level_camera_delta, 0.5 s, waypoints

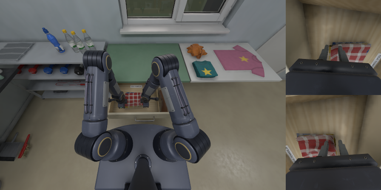R 23 814 363, -2 100 8, 2 8 -100, 32. L -173 814 354, 3 100 8, -2 -7 100, 31. Base. Head 0 60. Camera 1481, 0 87 50, 100 0 0

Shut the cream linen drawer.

R500499494497502498504 L501499493497502503505 B500500500
